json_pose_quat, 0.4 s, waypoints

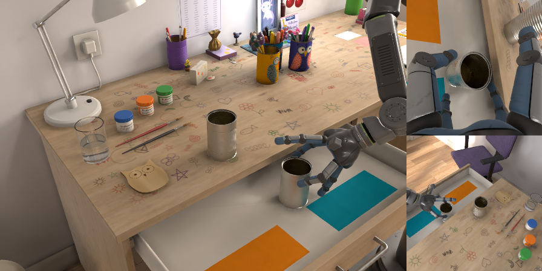R 261 -498 -8, 7 -80 -60, -100 -9 0, 87, tips 0 -52 147, 99 0 141, 1 50 147, -99 0 141. Camera 1064 -589 625, -81 -15 -56, -16 99 -3
{"arm": {"position": [0.261, -0.498, -0.008], "rotation": [0.303, 0.660, -0.602, 0.332], "gripper": 0.087, "thumb": [0.000, -0.052, 0.147], "index": [0.099, 0.000, 0.141], "middle": [0.001, 0.050, 0.147], "ring": [-0.099, 0.000, 0.141]}}

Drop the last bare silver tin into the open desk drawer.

{"arm": {"position": [0.261, -0.498, -0.006], "gripper": 0.102, "thumb": [0.000, -0.059, 0.147], "index": [0.113, 0.000, 0.130], "middle": [0.000, 0.059, 0.147], "ring": [-0.113, 0.000, 0.130]}}
